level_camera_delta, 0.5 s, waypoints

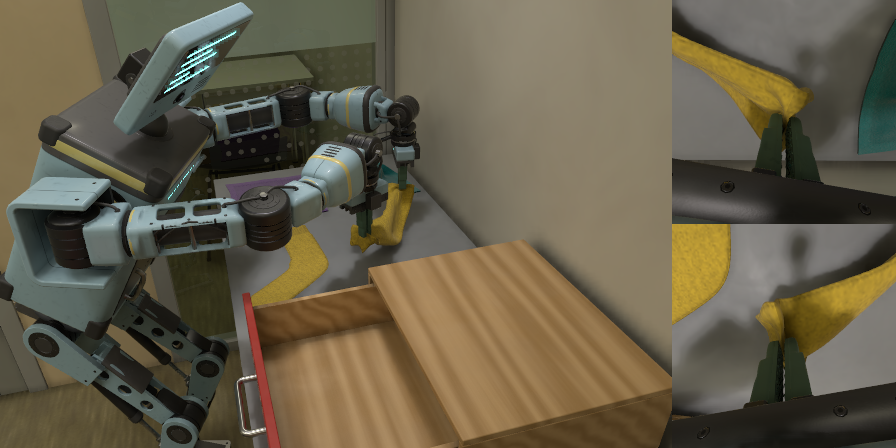R 37 683 1158, 0 100 0, 79 0 61, 4. L 152 684 1409, 0 100 1, -3 -1 100, 6. Base. Camera 793, -2 50 87, 100 5 0

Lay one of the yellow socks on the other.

R495491502500500501502 L495492501500500501502 B500500500
